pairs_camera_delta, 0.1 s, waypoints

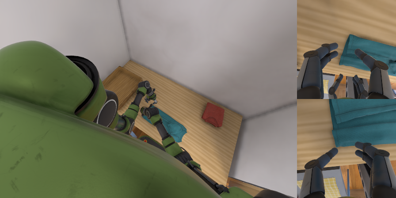R -20 150 935, 4 40 92, 81 52 -27, 42, tips 0 -30 145, 12 29 147, -12 29 147. L 22 30 985, -3 48 88, 90 40 -19, 41, tips 0 29 145, 12 -29 147, -12 -29 147. Base. Camera 990, 0 -45 -89

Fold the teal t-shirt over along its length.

R: position x=-7 y=-1 z=+7 rotation rx=-0.1 ry=-0.5 rz=-0.8 grip=-1 thumb thumb_x=+0 thumb_y=+0 thumb_z=+0 index index_x=+0 index_y=+0 index_z=+0 middle middle_x=+0 middle_y=+0 middle_z=+0 | L: position x=+15 y=+14 z=+6 rotation rx=-0.6 ry=+2.7 rz=+5.3 grip=-1 thumb thumb_x=+0 thumb_y=+0 thumb_z=+0 index index_x=+0 index_y=+0 index_z=+0 middle middle_x=+0 middle_y=+0 middle_z=+0 | base forward=+0 left=+1 turn_left=+0.0
